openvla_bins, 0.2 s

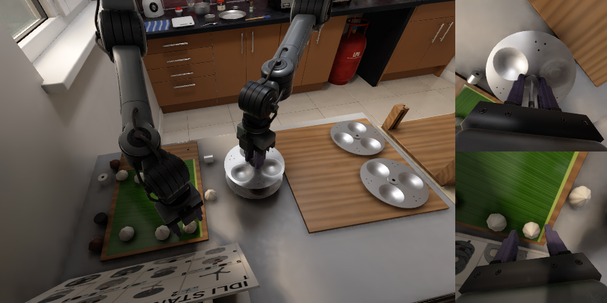R -105 187 574, 5 67 74, 79 -48 38, 54. L 78 25 640, 6 67 74, 67 52 -53, 29. Base. Camera 587, -5 -68 -74

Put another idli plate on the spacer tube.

129 134 135 127 128 128 147 129 135 136 128 128 128 43 128 128 128
